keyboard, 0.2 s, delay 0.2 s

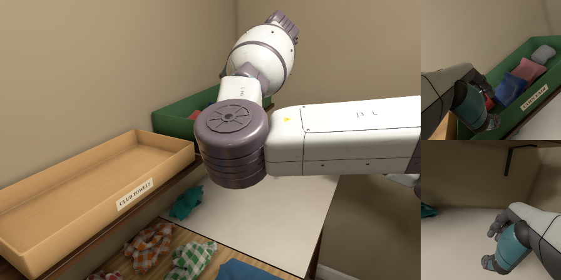R 275 613 1091, -39 90 -20, -61 -8 79, 44, tips 21 26 153, 30 90 155, 6 90 154. L 83 233 917, -16 98 14, 69 22 -69, 41, tips 21 -28 153, 30 -89 155, 5 -89 154. Base. Camera 1518, -2 41 91, 100 5 0

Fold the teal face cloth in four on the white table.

L> d8 f14 s25 i1 e1 j1
